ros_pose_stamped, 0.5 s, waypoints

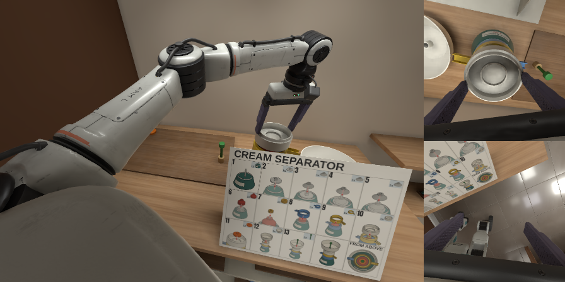R 397 -187 294, -1 0 -100, 0 -100 0, 128. L 628 219 232, 13 15 -98, -78 63 0, 115. Base. Head 43 38. Camera 133 60 538, 57 54 -61, 69 -73 0
right_pose: {position: {x: 0.3974, y: -0.1873, z: 0.2937}, orientation: {x: 1.000, y: 0.000, z: -0.004, w: 0.002}}
right_gripper: {position: 0.1280}
left_pose: {position: {x: 0.6283, y: 0.2194, z: 0.2317}, orientation: {x: -0.429, y: 0.898, z: 0.043, w: 0.090}}
left_gripper: {position: 0.1146}
base: {forward: 0.0000, left: 0.0000, turn_left: 0.000}
head: {pan: 0.758, tilt: 0.659}

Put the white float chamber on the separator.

right_pose: {position: {x: 0.3974, y: -0.1878, z: 0.2936}, orientation: {x: 1.000, y: 0.000, z: -0.004, w: 0.002}}
left_pose: {position: {x: 0.6278, y: 0.2199, z: 0.2237}, orientation: {x: -0.430, y: 0.897, z: 0.042, w: 0.091}}
left_gripper: {position: 0.1008}
base: {forward: -0.0001, left: 0.0000, turn_left: 0.000}
head: {pan: 0.756, tilt: 0.659}
